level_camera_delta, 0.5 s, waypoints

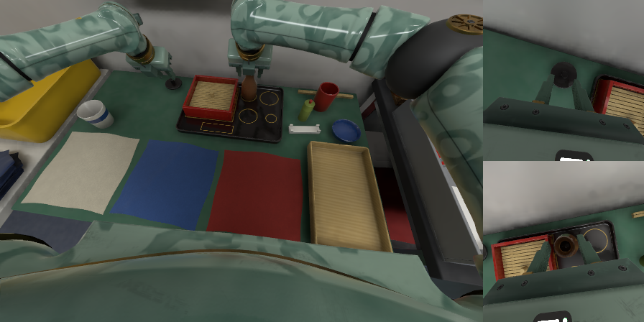R 26 341 480, 4 87 49, 99 1 -10, 52. L -266 380 520, 4 89 46, 100 0 -9, 36. Base. Head 6 64. Camera 438, 0 90 44, 100 0 0

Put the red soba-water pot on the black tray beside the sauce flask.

R500460480500500500508 L500500500 B500500499 E500499
